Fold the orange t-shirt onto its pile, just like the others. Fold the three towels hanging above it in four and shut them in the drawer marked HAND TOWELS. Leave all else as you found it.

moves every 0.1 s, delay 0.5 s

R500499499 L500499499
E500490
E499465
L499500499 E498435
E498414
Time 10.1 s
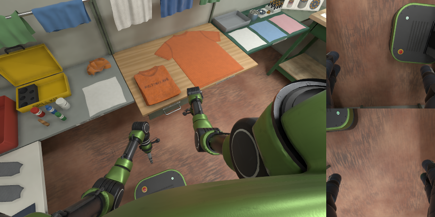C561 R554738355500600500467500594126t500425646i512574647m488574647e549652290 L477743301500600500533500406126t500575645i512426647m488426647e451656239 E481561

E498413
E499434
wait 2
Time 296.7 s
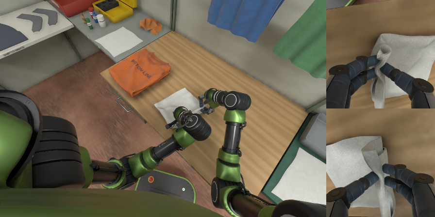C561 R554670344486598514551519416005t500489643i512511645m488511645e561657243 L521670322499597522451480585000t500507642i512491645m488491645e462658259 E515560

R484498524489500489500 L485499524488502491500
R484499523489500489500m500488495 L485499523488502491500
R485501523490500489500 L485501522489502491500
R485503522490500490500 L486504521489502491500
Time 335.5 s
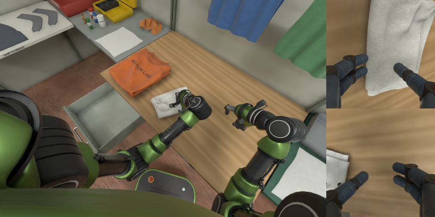C561 R578647316502593536566526429039t500472645i512527646m488528647e559658228 L524673348488595529464468588041t500530646i512472647m488471647e472655268 E515560

hold
L498499500
hold
hold
L499500499
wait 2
L499501499
L499503499
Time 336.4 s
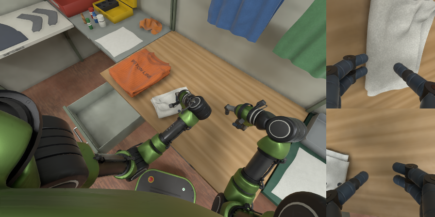C561 R578647316502593536566526429039t500472645i512527646m488528647e559658228 L524673348488595529464468588041t500530646i512472647m488471647e471655268 E515560

L499506499
L500509500
L500512500
L500514499499501500500
L499515499
L499515499
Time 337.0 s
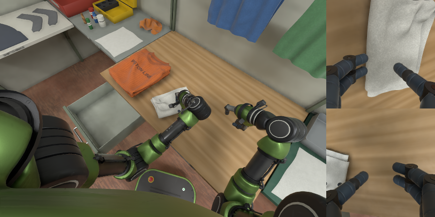C561 R578647316502593536566526429039t500472645i512527646m488528647e559658228 L524674348488595529464468588041t500530646i512472647m488471647e471655268 E515560

L499514500
L500513500
L500509500
L500506499
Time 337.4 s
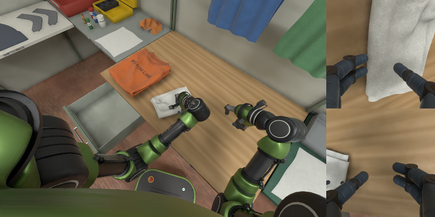C561 R578647316502593536566526429039t500472645i512527646m488528647e559658228 L524678348488595529465469588041t500530646i512472647m488471647e470655267 E515560

hold
L499501499
hold
hold
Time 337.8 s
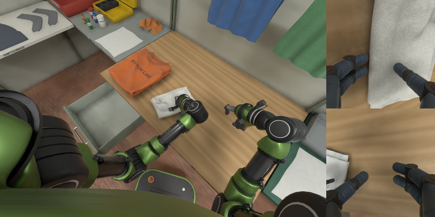C561 R578647316502593536566526429039t500472645i512527646m488528647e559658228 L524683348488595528465469589041t500530646i512472647m488471647e469656267 E515560

hold
hold
L499501500
hold
